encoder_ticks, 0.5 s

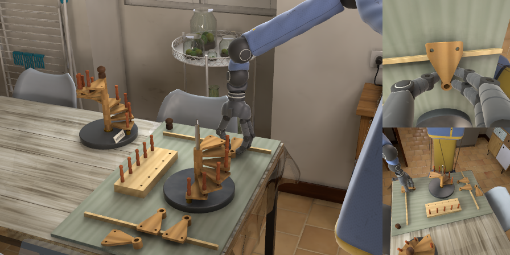R joints 103 47 -124 103 -59 13 -41, 733 -294 794, -8 18 -98, -99 -11 6, 27, tips 0 -25 176, 15 26 178, -15 23 177. Torso joints 651. Base. Camera -166 1087 1735, 55 -69 -46, -79 -61 -3
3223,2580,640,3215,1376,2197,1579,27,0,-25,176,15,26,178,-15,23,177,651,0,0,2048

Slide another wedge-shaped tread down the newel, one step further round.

3302,2564,666,3277,1325,2248,1612,12,0,-20,175,15,21,177,-15,21,177,650,0,0,2048
